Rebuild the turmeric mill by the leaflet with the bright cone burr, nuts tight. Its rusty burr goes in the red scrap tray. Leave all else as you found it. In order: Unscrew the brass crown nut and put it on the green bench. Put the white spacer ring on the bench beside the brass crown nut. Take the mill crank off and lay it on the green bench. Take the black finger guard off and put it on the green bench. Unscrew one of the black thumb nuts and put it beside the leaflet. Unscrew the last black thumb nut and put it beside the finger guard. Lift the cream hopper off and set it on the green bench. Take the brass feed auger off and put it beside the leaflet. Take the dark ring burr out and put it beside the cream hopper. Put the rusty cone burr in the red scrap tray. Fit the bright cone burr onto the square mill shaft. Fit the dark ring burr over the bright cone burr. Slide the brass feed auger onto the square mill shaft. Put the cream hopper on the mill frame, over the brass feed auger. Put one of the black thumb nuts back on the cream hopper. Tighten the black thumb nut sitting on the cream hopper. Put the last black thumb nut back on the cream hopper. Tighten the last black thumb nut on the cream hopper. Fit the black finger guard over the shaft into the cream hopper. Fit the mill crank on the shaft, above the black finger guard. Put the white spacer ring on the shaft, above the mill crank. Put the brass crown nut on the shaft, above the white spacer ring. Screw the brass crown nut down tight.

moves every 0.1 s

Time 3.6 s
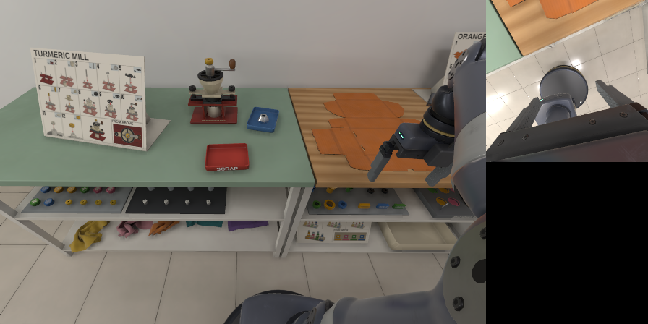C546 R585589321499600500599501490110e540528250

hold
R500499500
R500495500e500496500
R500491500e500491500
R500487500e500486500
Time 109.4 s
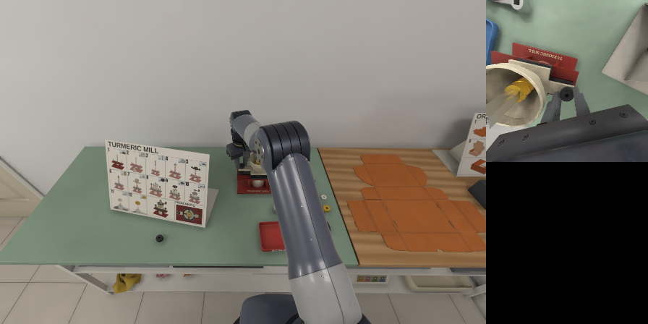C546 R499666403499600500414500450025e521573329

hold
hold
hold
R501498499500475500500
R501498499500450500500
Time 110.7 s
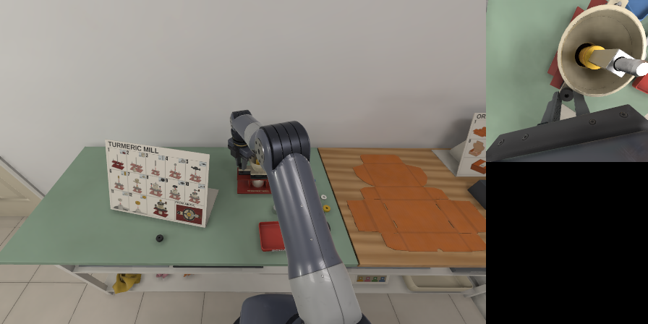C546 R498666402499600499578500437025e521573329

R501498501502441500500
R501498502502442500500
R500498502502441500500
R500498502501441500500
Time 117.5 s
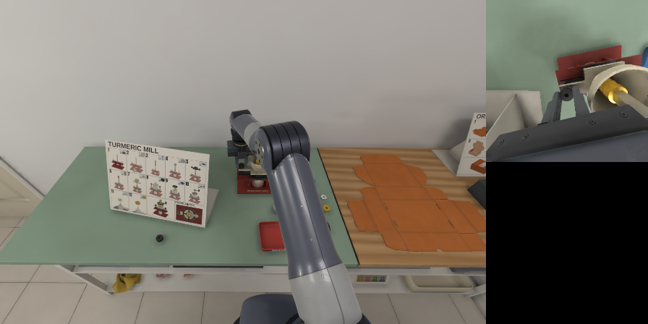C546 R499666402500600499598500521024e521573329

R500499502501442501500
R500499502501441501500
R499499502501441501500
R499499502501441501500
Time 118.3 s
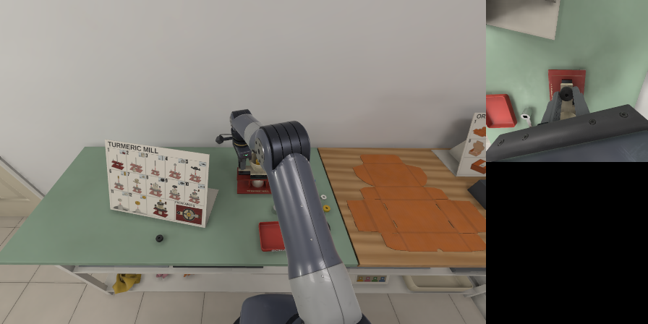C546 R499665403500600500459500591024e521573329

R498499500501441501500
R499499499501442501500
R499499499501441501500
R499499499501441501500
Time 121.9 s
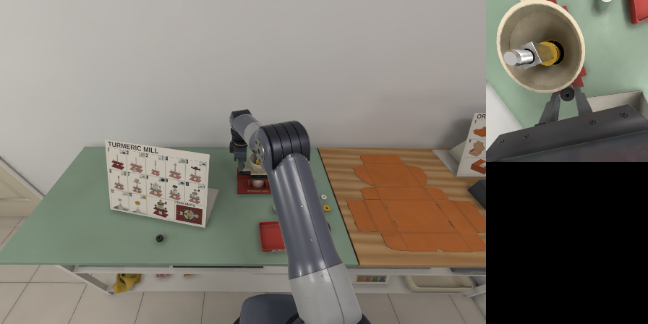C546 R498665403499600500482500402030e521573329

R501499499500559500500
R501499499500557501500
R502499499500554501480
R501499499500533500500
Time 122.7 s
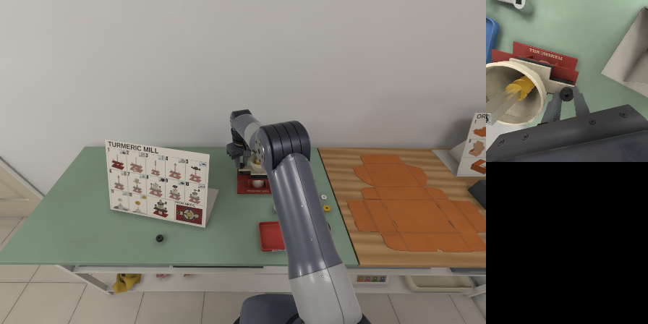C546 R499665403499600500415499448025e521573329

R501499499500453500500
R501499499501443500500
R501499499501442500500
R501499500501442500500
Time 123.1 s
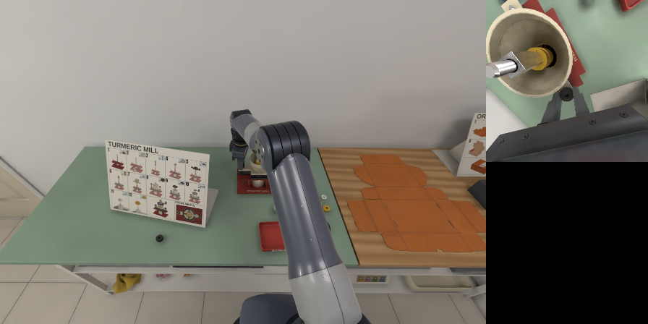C546 R498665403499600499488499401024e521573329

R501499500501440500500
R501499500501441500500
R501499501501441500500
R501499501502442500500
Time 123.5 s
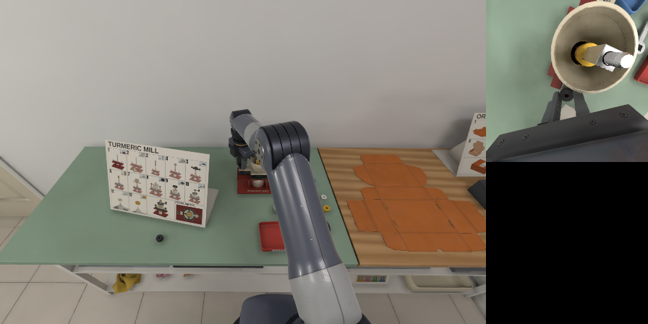C546 R498665403499600499570500429024e521573329

R501499501502442500500
R501499501502441500500
R501499501501442500500
R500499502501442501500
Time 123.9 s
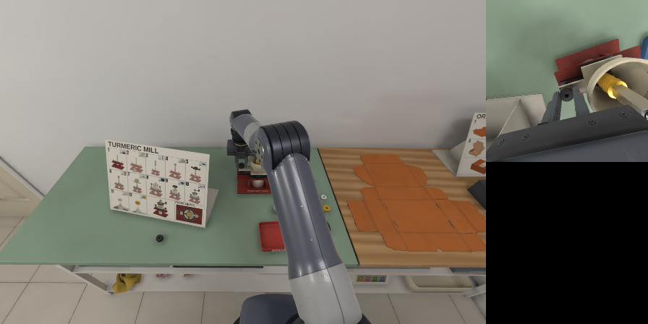C546 R499665402500600499600500509024e521573329

R500499502501441501500
R500499502501441501500
R500499501501441501500
R499499501501441501500
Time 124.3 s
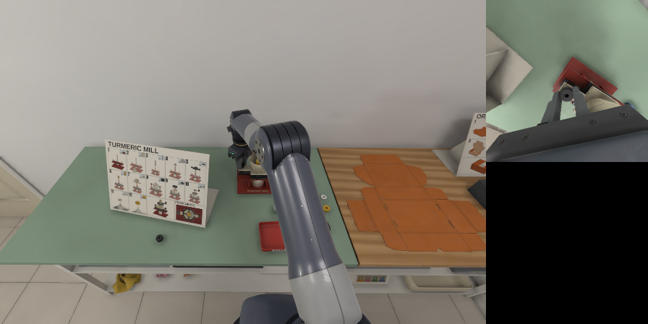C546 R499665402500600499555501584024e521573329

R499499501501441501500
R499498501501442501500
R499498501501443501500
R499499500501442501500
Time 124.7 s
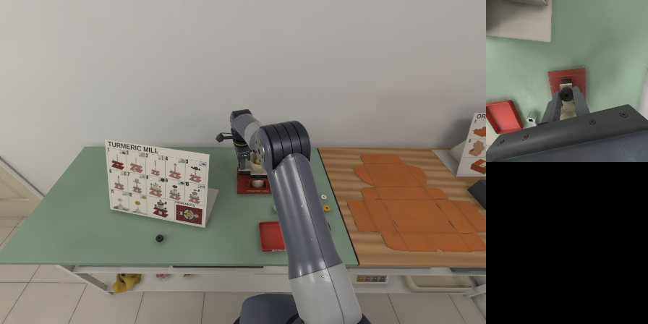C546 R499665403499600500469500595024e521573329

R499499500501441500500
R499499500501442500500
R499499500501442501500
R499499499501441500500
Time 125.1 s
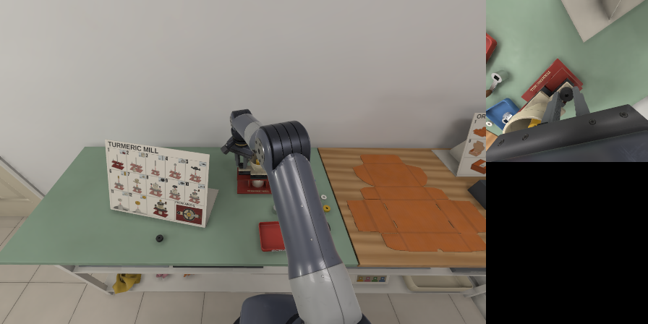C546 R499665403500600500407500536024e521573329

R499498499501445500500
R500499499500466501500
hold
hold
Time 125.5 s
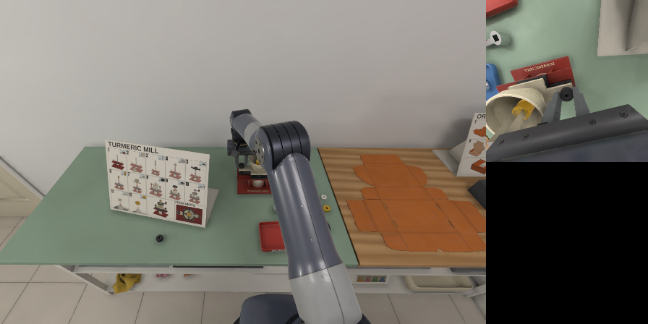C546 R499665403499600500400499496024e521573329

hold
R500499499500500500510
R500499499500500500505
hold
hold
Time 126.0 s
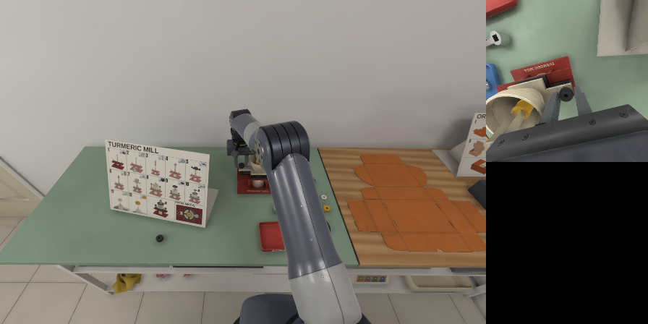C546 R498665403500600500400500496029e521573329

R501498499500513501500
R500498499500537501500
R500499499500553500500
R501499498500557500500
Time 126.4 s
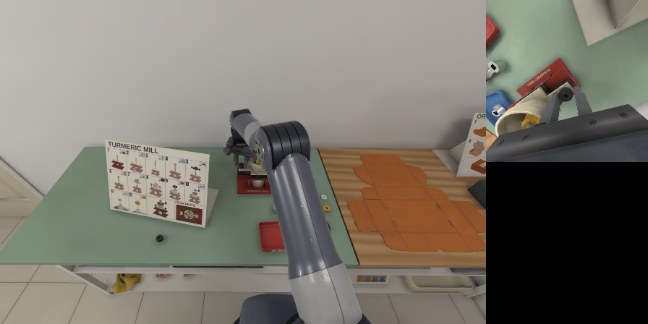C546 R498665403499600500409499542030e521573329

R500499498500558501500
R501499499500558501500
R501500499500558500500
R501499499499558500500
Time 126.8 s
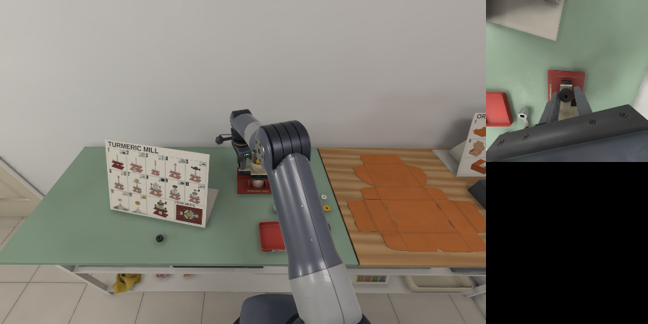C546 R498665403499600500476499597029e521572329

R501499499499558500500
R501499499500559500500
R500499499500559501500
R501498499500559501500
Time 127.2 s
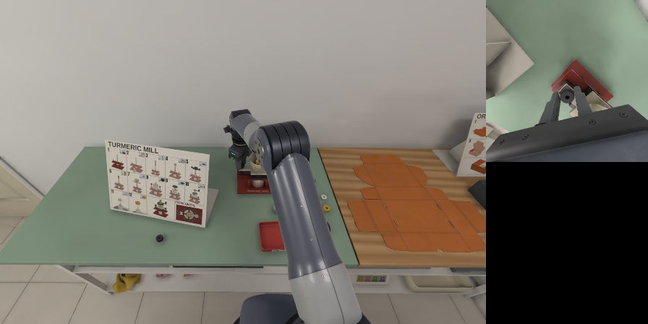C546 R498665403499600500561501579029e521573329

R502499499500558500500
R501499499500557500500
R500499498500559501500
R500499499500559501500
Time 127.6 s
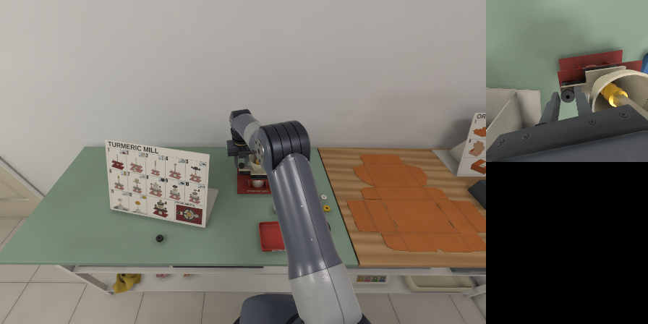C546 R498665403499600500600501504029e521572329

R501499499499559500500
R501499499499559500500
R501499499500559501500
R500499498500558501500
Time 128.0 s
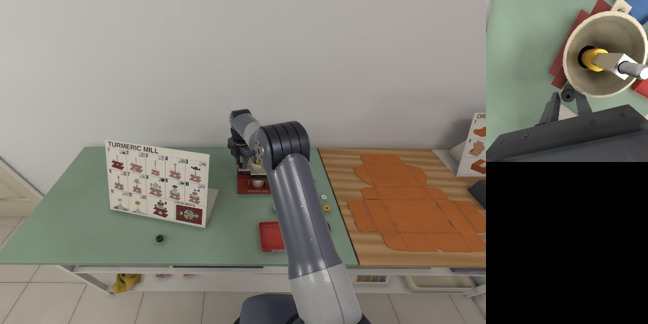C546 R498665403499600500565500424030e521573329

R500499499500558500500
R501499499500557500500
R501499499500558500500
R501498499500559501500
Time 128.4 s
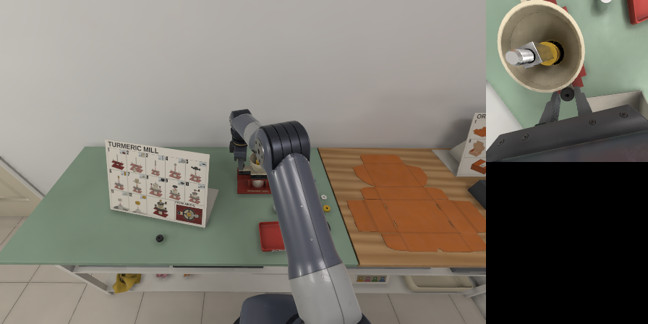C546 R498665403499600500482500402029e521573329

R501499499500559501500
R502499499500559500500
R501499499500545500481
R501499499500521500500
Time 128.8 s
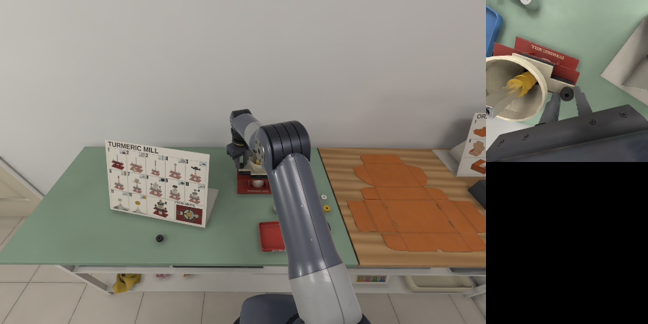C546 R498665403499600500416499445029e521573329

hold
hold
R501499498500487500500
R501499498500463500500
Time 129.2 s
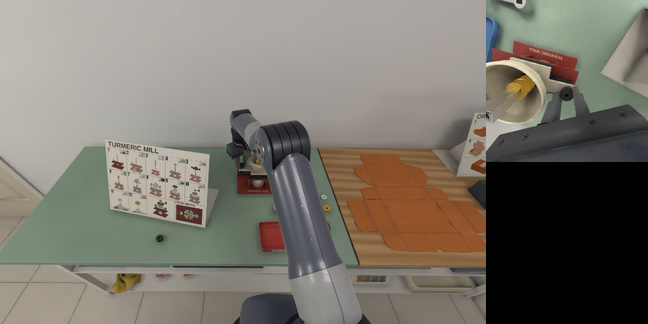C546 R498665403499600500418499443025e521573329

R501499499500447500500
R501499499501441500500
R502499499501442500500
R502499500501443499500
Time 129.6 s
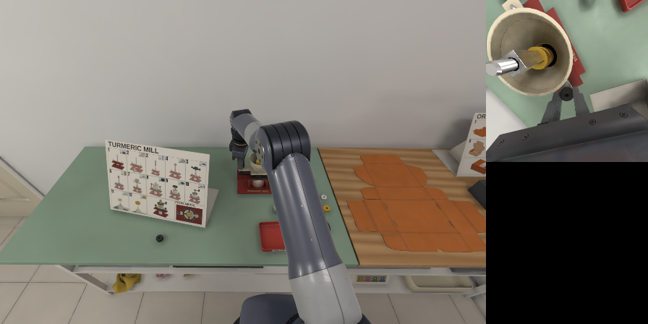C546 R498665403499600499488499401025e521573329

R502499500501441499500
R502499500501442500500
R502499501501441500500
R502499501502442500500
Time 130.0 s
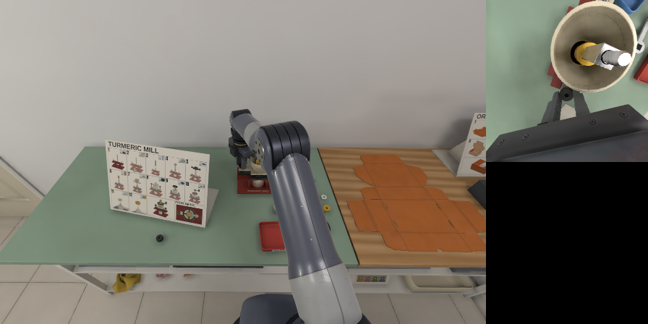C546 R498665402499600499570500429025e521573329

R501499502502442500500
R501499502501442500500
R501499502501442501500
R500499502502442501500
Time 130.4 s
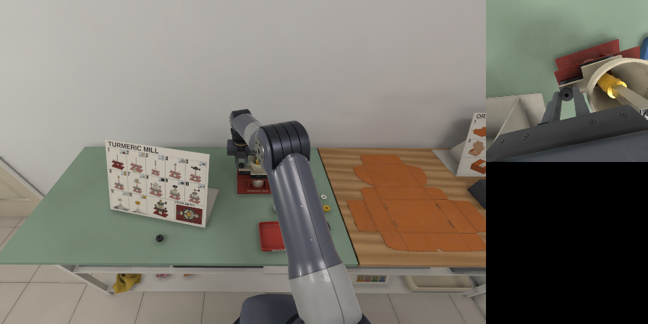C546 R499665402500600499599501511025e521573329

R500499502502443501500
R500499502501441501500
R499499502501441501500
R499499502501441501500
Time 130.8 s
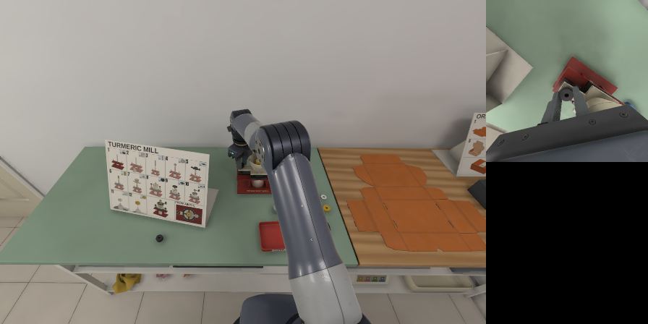C546 R499665402500600499555501583025e521573329

R499499501501441501500
R498499501501442501500
R498499501501441501500
R498499500501441501500
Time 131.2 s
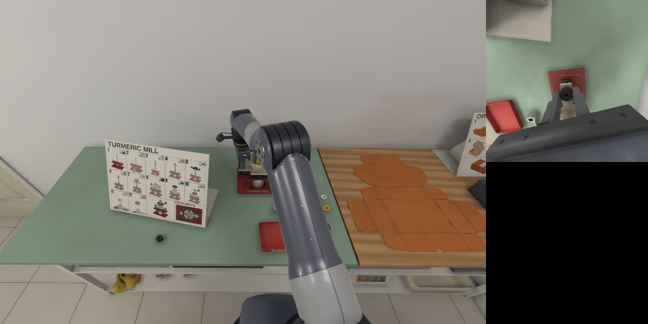C546 R499665403500600500470500595025e521573329

R498499500501441501500
R499499499501442500500
R499499499501441500500
R499499499500442500500
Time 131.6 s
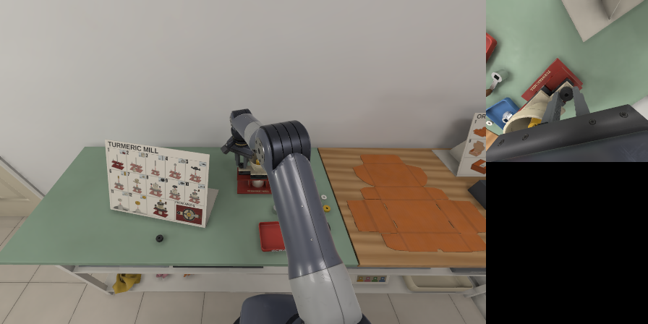C546 R499665403500600500407500536025e521573329

R499499498500454500500
R500499498500478501500
hold
hold
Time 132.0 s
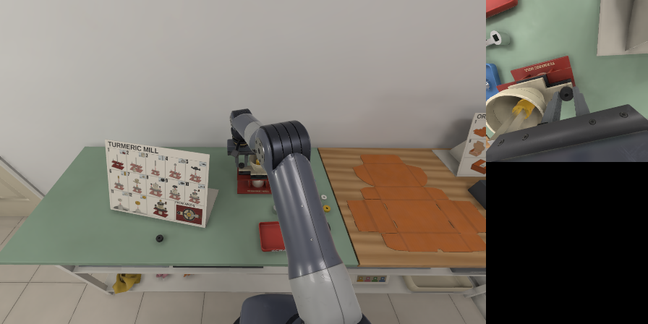C546 R499665403499600500400499496025e521573329

R500499498500500500510
R500499498500500500505
hold
hold
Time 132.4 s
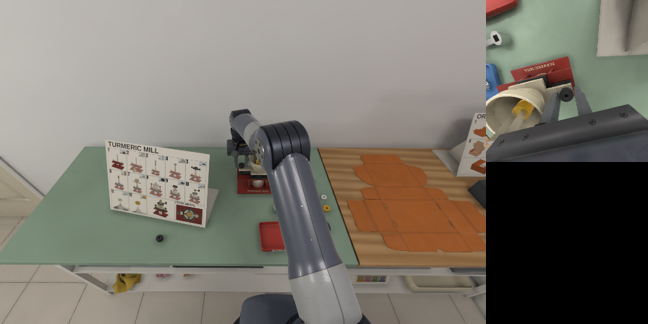C546 R499665403500600500400500495030e521572329

R501499499500504501500
R501499499500523501500
R500499500500543500500
R500499499500553500500
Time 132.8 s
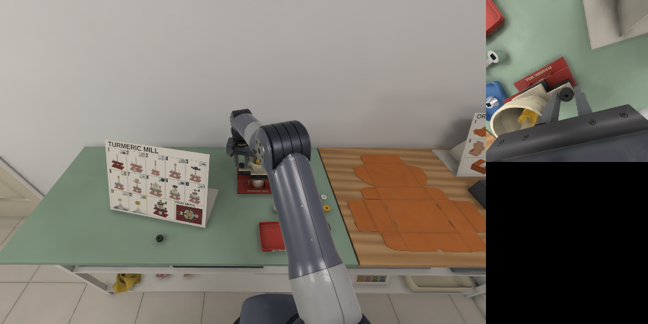C546 R498665403499600500404499529030e521573329

R500499499500554500500
R501499499500554501500
R501499499500554501500
R501499499500554500500
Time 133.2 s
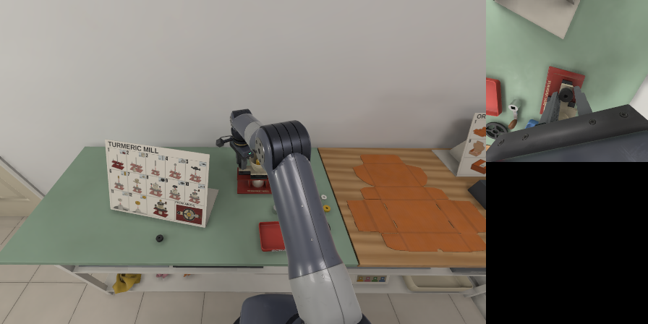C546 R498665403499600500447499585030e521572329

R500499499499554500500
R500499499499554501500
R501499499500554500500
R501498498500554500500
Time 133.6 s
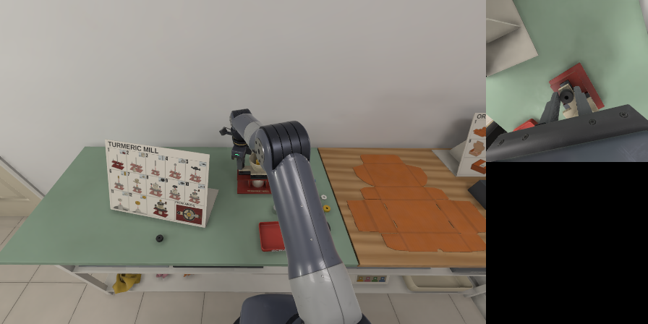C546 R498665403499600500536500593030e521573329

R501499498500553501500
R501499499500554501500
R501499499500555500500
R501499499500554500500
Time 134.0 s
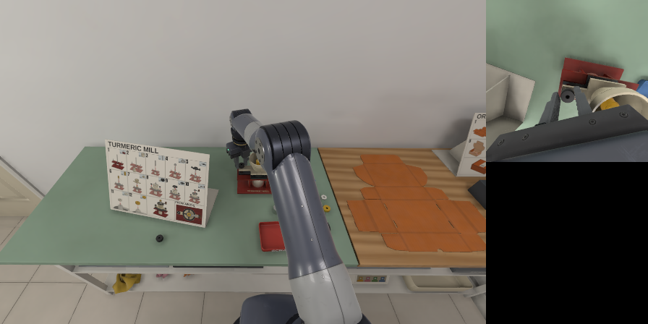C546 R498665403499600500593501537030e521572329

R501499499500553501500
R501499499499554501500
R502499499499551500481
R502499499500531500500
